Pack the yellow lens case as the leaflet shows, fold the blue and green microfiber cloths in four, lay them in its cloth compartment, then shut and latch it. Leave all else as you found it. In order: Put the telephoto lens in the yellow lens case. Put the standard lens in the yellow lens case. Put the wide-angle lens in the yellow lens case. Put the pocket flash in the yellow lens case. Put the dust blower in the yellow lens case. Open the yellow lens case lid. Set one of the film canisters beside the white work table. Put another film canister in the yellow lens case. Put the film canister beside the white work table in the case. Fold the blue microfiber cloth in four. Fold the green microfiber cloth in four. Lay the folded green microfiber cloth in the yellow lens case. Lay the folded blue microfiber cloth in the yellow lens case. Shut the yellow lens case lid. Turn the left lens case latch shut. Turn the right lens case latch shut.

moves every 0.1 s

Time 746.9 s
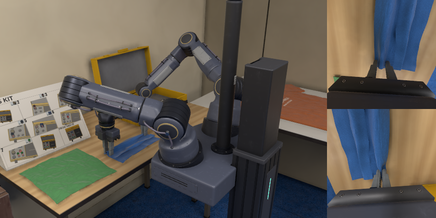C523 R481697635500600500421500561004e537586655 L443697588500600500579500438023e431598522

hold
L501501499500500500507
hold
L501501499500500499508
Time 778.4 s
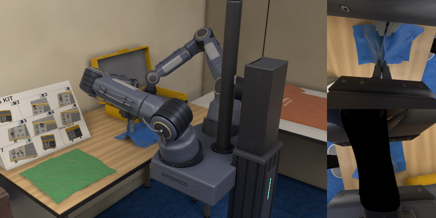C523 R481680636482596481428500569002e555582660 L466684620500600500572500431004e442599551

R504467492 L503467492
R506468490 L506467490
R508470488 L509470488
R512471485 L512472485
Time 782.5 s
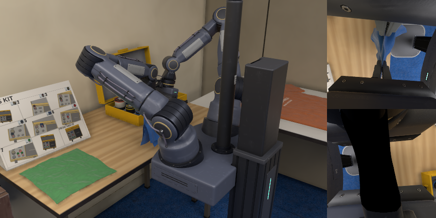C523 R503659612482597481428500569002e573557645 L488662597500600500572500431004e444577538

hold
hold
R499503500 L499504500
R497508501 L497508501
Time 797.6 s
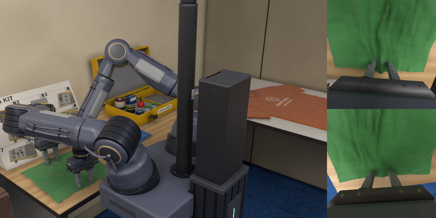C523 R429697529500600500568500573041e464575560 L385697570500600500432500426033e393613496

hold
R501501500500500500503
hold
R501501500500500500495 L501501499500500500492
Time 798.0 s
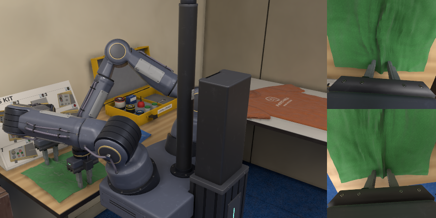C523 R429697529500600500568500573031e464575560 L385697570500600500432500426033e393613496

hold
hold
hold
hold
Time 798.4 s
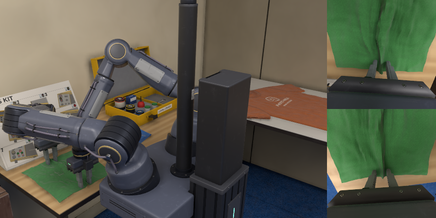C523 R429697529500600500568500573026e464575560 L385697570500600500432500426025e393613496

hold
R502501500500500500492 L501501500500500500493
hold
hold
hold
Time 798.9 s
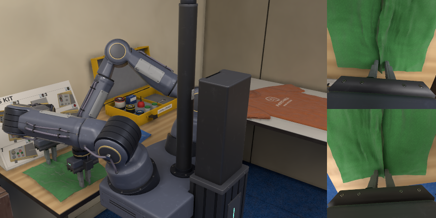C523 R429697529500600500568500573019e464575560 L385697570500600500432500426018e393613496

R502501500500500500493 L502501500500500500493
hold
hold
hold
R501501500500500500495 L501501500500500500496
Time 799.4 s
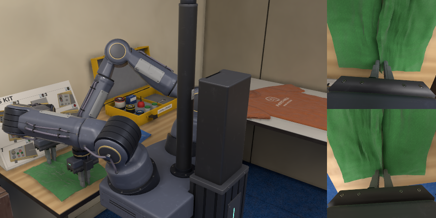C523 R429697529500600500568500573012e464575560 L385697570500600500432500426012e393613496

hold
R501501500500500500503
hold
R501501500500500500495 L502501500500500500495
hold
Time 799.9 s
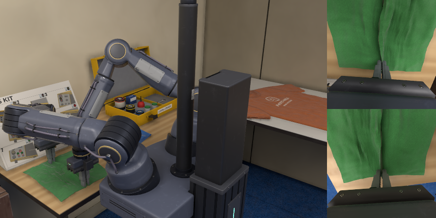C523 R429697529500600500568500573005e464575560 L385697570500600500433500426002e393613496

hold
hold
hold
hold
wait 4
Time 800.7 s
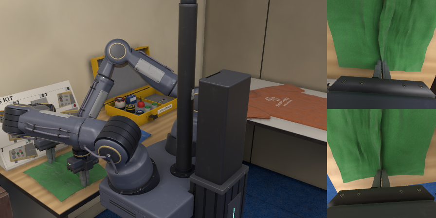C523 R429697529500600500568500573002e464575560 L385697570500600500433500426002e393613496

R501497500 L501497500
R501492500 L501492500
R501484499 L501483500
R501476499500499500500 L502475499
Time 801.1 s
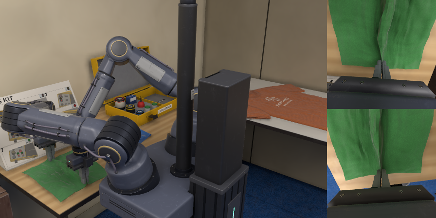C523 R429693529500600500568500573002e465573560 L385693570500600501433500426002e393611495

R502470499 L501470498
R502468499500499500500 L500468498499499500500
R501465499 L499465497e501485495
R501464499500498500500 L499464497500498500500
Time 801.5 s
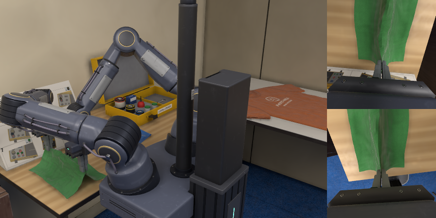C523 R429679528500600500567500575002e471565563 L384679569500600500433500425002e393603493

R501465499 L499465495
R501468499500498500500 L499467495500498500500
R501473498500498500500 L498472495500498500500
R501478498500498500500 L498477495500498500500
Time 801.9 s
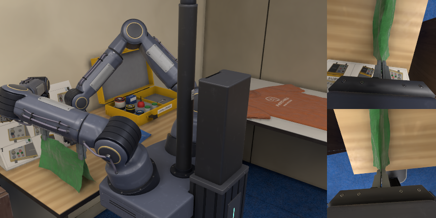C523 R429666528500600500564500576002e478559564 L383666567500600500436500424002e394596490

R501485498500498500500 L499485496500498500500
R501492499 L499492497
R501497500 L500497498500499500500
R501499500
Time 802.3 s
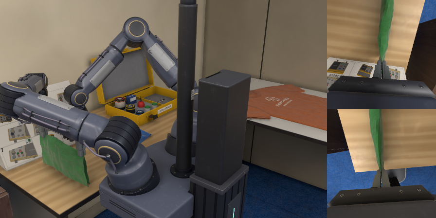C523 R429663527500600500563500577002e480557565 L382663565500600500437500422002e394593489

L501499500
hold
hold
hold
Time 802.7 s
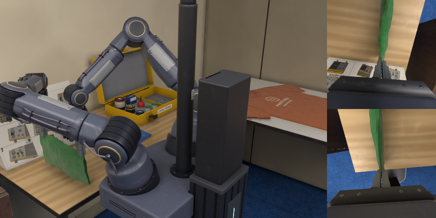C523 R429663527500600500563500577002e480557565 L382663565500600500437500422002e394593489

R502500500 L502500501
R502500501
hold
hold
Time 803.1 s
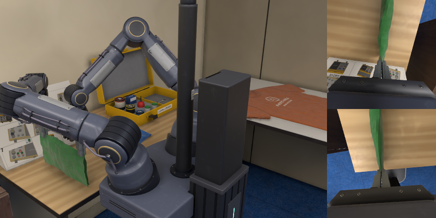C523 R429663528500600500563500577002e480557565 L383663566500600500437500422002e394593489

hold
L502499500
hold
hold
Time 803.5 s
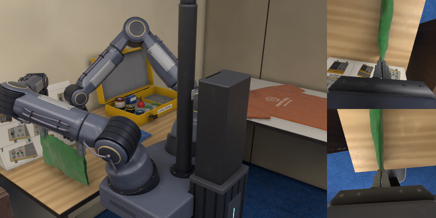C523 R429663528500600500563500577002e480557565 L383663566500600500437500422002e394593489

hold
hold
hold
hold
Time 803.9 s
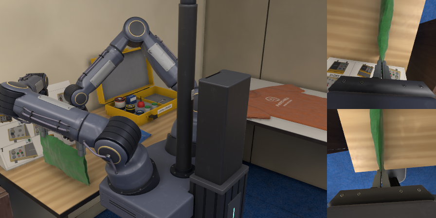C523 R429663528500600500563500577002e480557565 L383663566500600500437500422002e394593489

hold
hold
hold
hold
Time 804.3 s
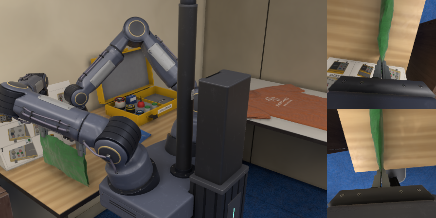C523 R429663528500600500563500577002e480557565 L383663566500600500437500422002e394593489

R503501502 L503501502
R505503505e499502507 L505503505
R508507509 L508506509e499510510
R511510512 L510509512e500511512
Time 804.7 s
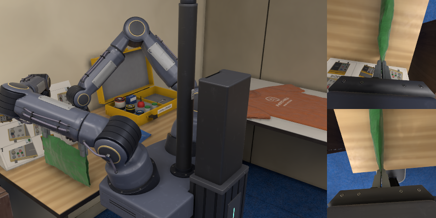C523 R432666530500600500563500577002e480557567 L385665568500600500437500422002e394595491

R514514515 L513514515
R516516518 L516515518
R516518519 L517518520
R517519520 L517520520
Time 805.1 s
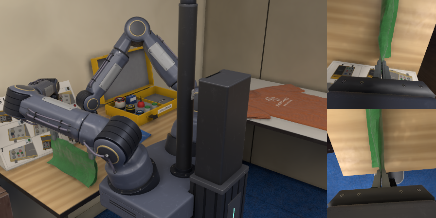C523 R438673538500600500563500577002e481558570 L391673576500600500437500422002e395599498

R517521521498499502500 L517521520498500502500
R518522521496499504500 L518522521496500504500
R518523522493500505500 L518522522493500506500
R517523520491500506500 L517522520492500507500
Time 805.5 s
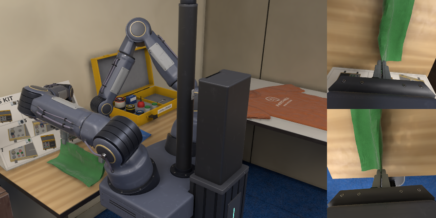C523 R445683547494600492563510577002e483559577 L398683585494600492437490423002e400604511

R516522519491500508500 L516522519491500508500e524519541
R515520518491500508500 L515520518491500508500
R515519517491500508500 L515519517491500508500
R514517516491500507500 L513516515491500507500
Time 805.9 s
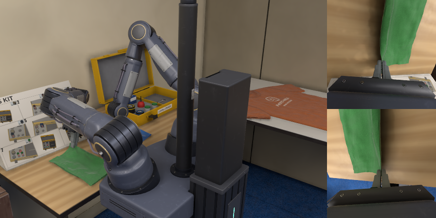C523 R451692554483596479560527575002e485563587 L404691592483596479439473425002e412611528

R512513512491500507500 L512512512491500507500
R509509510492500506500 L509509510493500506500
R506505506 L506505507496500504500
R503503503499500501510 L503502503499500502510
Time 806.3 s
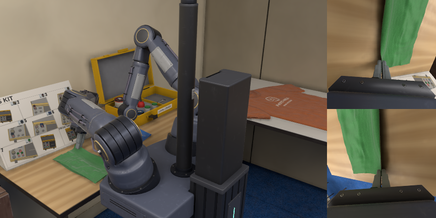C523 R454695558477593471558537572002e489569598 L408695597477593471442463428002e424617538

L502500500
L500500499500500500500
hold
hold
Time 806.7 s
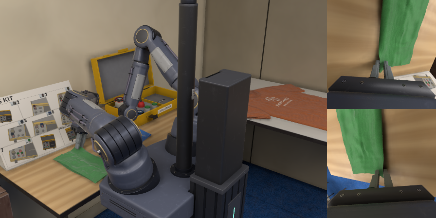C523 R454695558477593471558537572012e489569599 L408695597476593471442462428012e425618539

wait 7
R500499498 L500499498
hold
L500499498
hold
hold
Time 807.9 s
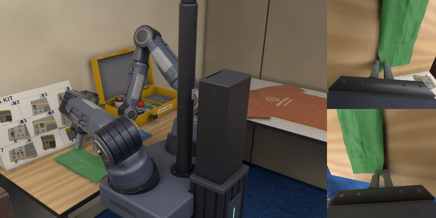C523 R454695558477593471558537572012e489569598 L408695596476593471442462428012e424617539

R502500501501500499500 L502499501502500499500
R505499504503500498500 L504498504503500497500
R507499507506500496500 L507498507505500496500
R509500509507500494503 L509499509507500495503
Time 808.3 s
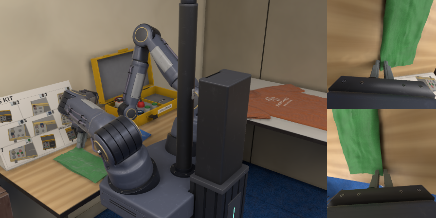C523 R456695561481595476560531574012e489567596 L410695599480595476440469426012e424617538

R509499510508500493500 L509499510509500494500
R509498511509500493507 L509498511509500493507
R509495509510500493500 L509495509509500492500
R508492508510500493507e498490485 L508491507510500492507
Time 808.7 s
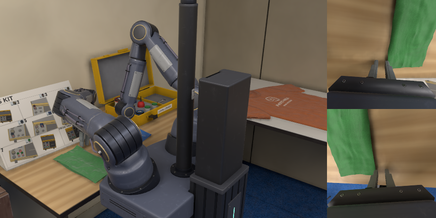C523 R460694565491599489562515577026e487563589 L413694603491599488438485423025e420616535

R505486505509499493500 L504485503509499493500
R502481503508498494508 L501481497508498494508e480492482
R498477502506494495500 L496477488507494495500e475489474
R495477501505490497508 L491477478505490497508
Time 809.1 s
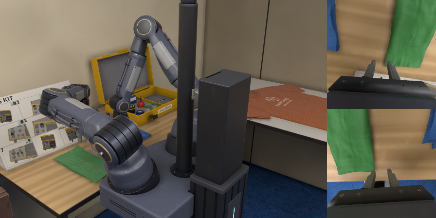C523 R460686567499600498558502582041e490558587 L412686601499600499442499419040e411611526

R491479500503486498500 L487479470502486498500
R488483499501484499506 L487482465500484499506
R486488499500484500500 L487487464500484500500
R487491500500484501500 L488491467500484500500
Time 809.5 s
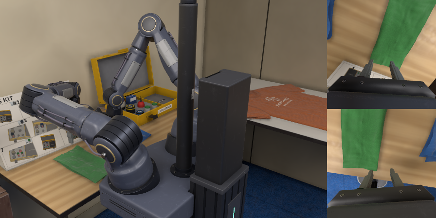C523 R455679567500600500538500593048e494557589 L407679587500600501462500408048e401603512

R490495500500486500500 L491495473500486500500e488495476
R492497501500490500500 L495497481499490500500e493498485
R496499500500495500500 L498498489499494500500
R499499500500498500503 L500499496500498500503
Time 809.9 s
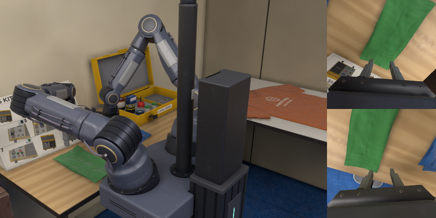C523 R452678567500600500526500597048e494558591 L404678580500600500474500403048e398600504

hold
hold
hold
hold
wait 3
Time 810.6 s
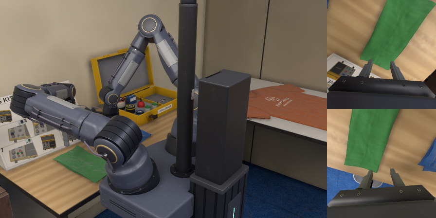C523 R452678567500600500526500597051e494558591 L404678580500600500474500403051e398600504

hold
L501499500
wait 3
R500500502500497501500 L501499496500496500500
R498500505500492502500 L501500491500492500500
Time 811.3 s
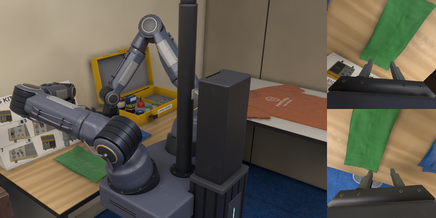C523 R452679568499600500523500597051e494558591 L404678579500600500477500403051e398600504

R496500509500487502500 L501500485500487500500
R494500510501484502500 L501500482500484500500
R492501511501482503500 L502501481500482500500
R491502510500482503500 L503502482500482500500
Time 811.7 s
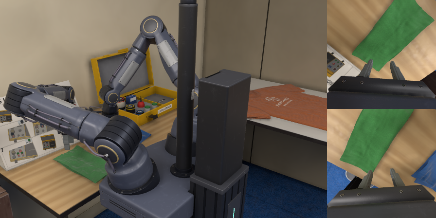C523 R448679572496600500499500600051e496560594 L405679572500600500501500400051e396597499

R490502509500482503500 L505503483500482500500e497496489
R490503508500482503503 L506503484500482500503e497498489
R489504507499482503500 L506503485500481500500
R488504506499482503500 L507504486500481500500
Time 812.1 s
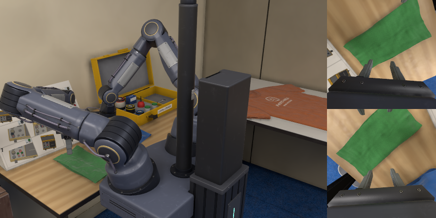C523 R444681576492600497473500596051e497564600 L407681566500600500528500404051e395595494

R487504505499482503500 L507505487500482500500
R487505504499482503500 L508506488500482500504
R487507503499482503500 L508506489500482500500
R487507502499481502500 L509507490500482500500e499501497
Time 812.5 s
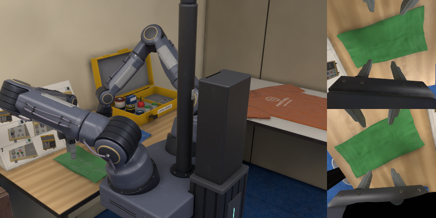C523 R438683578490599494448500586054e496570604 L410683561500600500552501415055e395592491

R487508501499482502500 L509508491500482499500
R486508500499482502500 L509508493500482499500
R486509499500482501500 L508509493500482500500
R487509498500482500500 L508509495500483500500
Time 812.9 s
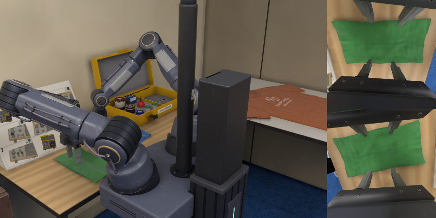C523 R432687578490599490428500569054e493578608 L413687558500600500572500431055e395592491

R490508497500486500500 L507508496500486500500
R493507498500490500500 L505507497500489500500
R497510499501494501500e494513503 L503510498
R499515499 L502515499500498500500
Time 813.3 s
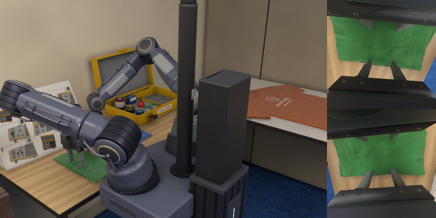C523 R429691577492599489419500558054e490584610 L415692557500600500581500441055e395593492

R501515499500500500500 L501515500e498514506
R501512499 L500512500e498512503
R501509500 L500508500e498509501
R501506500 L501506499e499506502
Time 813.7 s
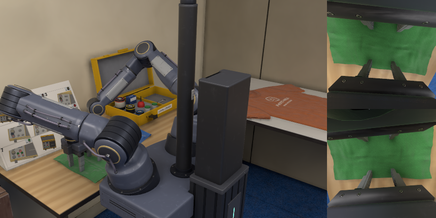C523 R429697577492599489419500559054e488588610 L415697557500600500581500441055e394597493

hold
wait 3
R500501500500500500496 L501501499500500500496
hold
L501502499500500500496
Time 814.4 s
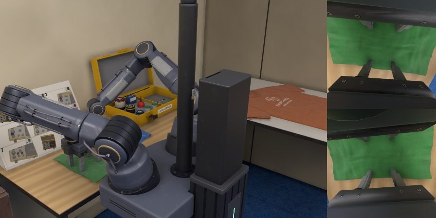C523 R429697577492599489419500559054e488588610 L415697557500600500581500441055e394597493

R501501499
hold
hold
R501501499500500500494 L500501500500501500494
hold
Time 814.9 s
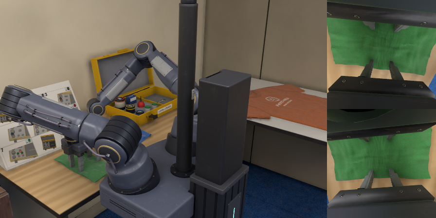C523 R429697577492599489419500559045e488588610 L415697557500600500581500441045e394598493

L501502499500500500500
hold
R501501500500500500494 L501501499500500500494
hold
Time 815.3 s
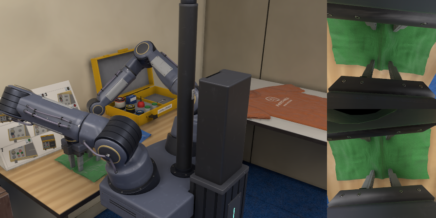C523 R429697577492599489419500559039e488588610 L415697557500600500581500441039e394597494

hold
hold
R502501499500500500494 L501502499500500500493
hold
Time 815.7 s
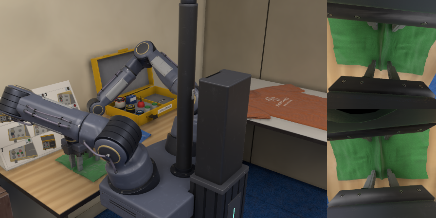C523 R429697577492599489419500559033e488588610 L415697557500600500581500441032e394597494

hold
hold
R501501499500501500493 L501502499500500500493
hold
hold
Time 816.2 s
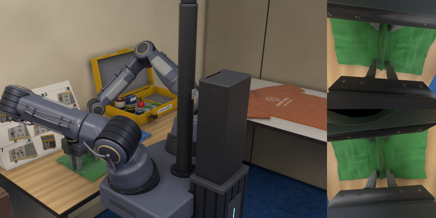C523 R429697577491599489419499559026e488588610 L415697557500600500581500441026e394597494

hold
R501501500499500500493 L501501499500500500493
hold
hold
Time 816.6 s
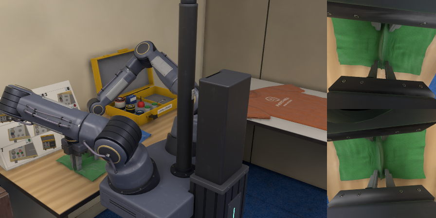C523 R429697577491599489419500559019e488588610 L415697557500600500581500442019e394597494

hold
R502501499500500500492 L500502499500501500492
hold
hold
hold
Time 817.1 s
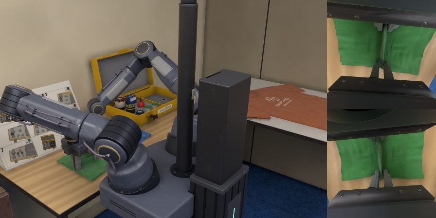C523 R429697577491599489419500559012e488588610 L415697557500600501581501441012e394597494

R501501500500500499496 L501502498499500500496
hold
hold
hold
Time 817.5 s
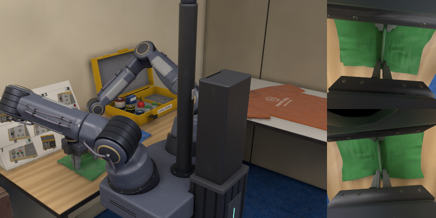C523 R429697577492599488419500559006e488588610 L415697557500600500581500441006e394597494

R502501500501500500495 L500502499500500500495
hold
R501502500500500500500
hold
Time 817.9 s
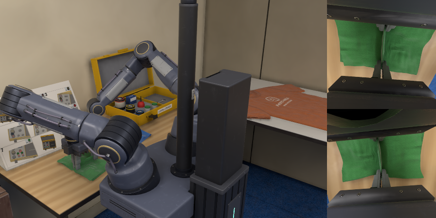C523 R429697577492599489419500559003e488588610 L415697557500600500581500441004e394597494

hold
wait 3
R502497500 L500497499
R502492500 L500492499
R501484500 L501484499
